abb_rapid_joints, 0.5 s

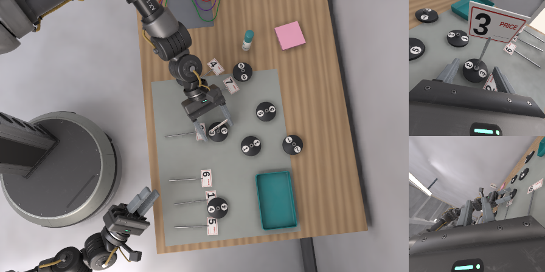R joints 46 -5 -68 63 -10 29 -84, 520 267 136, 6 96 26, 57 18 -80, 22. L joints 68 83 -107 98 3 1 -101, 539 521 24, 77 -28 -57, -35 -94 0, 76. Torso joints 738. Camera 623 359 1037, -10 12 -99, 78 63 0
T_ROB_R: MoveAbsJ [45.7,-5.4,-67.8,63.5,-10.1,29.3,-83.8], vmax, fine, tool0;
T_ROB_R: g_MoveTo 21.9;
T_ROB_L: MoveAbsJ [68.5,82.8,-107.4,98.4,2.8,1.0,-100.7], vmax, fine, tool0;
T_ROB_L: g_MoveTo 76.1;
Set_torso [737.8];

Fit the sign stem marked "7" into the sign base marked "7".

T_ROB_R: MoveAbsJ [45.7,-5.4,-67.8,63.4,-10.1,29.3,-83.8], vmax, fine, tool0;
T_ROB_L: MoveAbsJ [72.6,91.1,-102.7,112.9,-12.0,-11.8,-87.7], vmax, fine, tool0;
